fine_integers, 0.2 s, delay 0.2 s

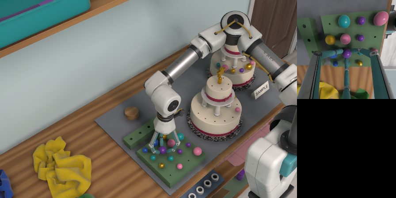R 419 123 74, 6 3 -100, -83 55 -3, 28, tips 0 -20 200, 19 11 200, -18 11 200. Camera -177 645 1158, 56 -44 -71, -65 -76 -4
41867,12273,7404,-14525,27090,-33,2848,0,-1952,19962,1882,1079,19973,-1769,1075,19954

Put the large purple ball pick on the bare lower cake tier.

41897,12289,7889,-14525,27095,-34,1276,0,-1545,19796,1382,781,19764,-1293,688,19768
